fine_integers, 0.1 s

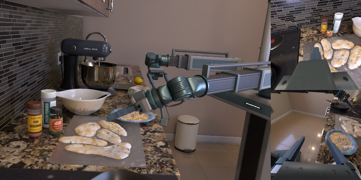R 522 -112 132, 10 87 -47, 99 -12 0, 80. L 930 296 130, 78 -41 -48, -47 -88 0, 0. Camera 1193 1078 419, -39 -89 -23, -92 38 7
52217,-11166,13222,-16705,-14820,-9939,8000,92971,29599,13032,24378,-6023,14440,0

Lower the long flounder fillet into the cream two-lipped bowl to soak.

52194,-11219,13679,-16703,-14824,-9941,8000,92958,29562,13500,24401,-6018,14414,203
